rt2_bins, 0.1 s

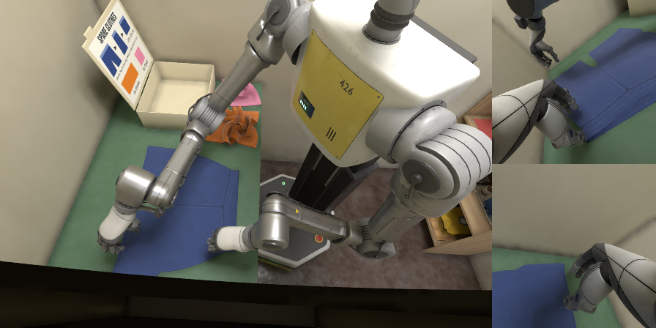R 699 -34 898, 6 -5 -100, 92 39 4, 44, tips 14 21 134, 25 81 135, 6 81 136, -11 82 131. L 429 101 854, 5 -3 -100, -88 48 -6, 45, tips 14 -20 134, 25 -81 135, 6 -81 135, -11 -82 131. Base. Camera 480 268 1654, -25 -43 -87, -89 45 3

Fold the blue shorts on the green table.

0 134 132 124 128 130 129 144 128 128 128 128 128 128 128 128 128 128 128 128 129 127 126 128 130 127 145 128 128 128 128 128 128 128 128 128 128 128 128 128 128 128
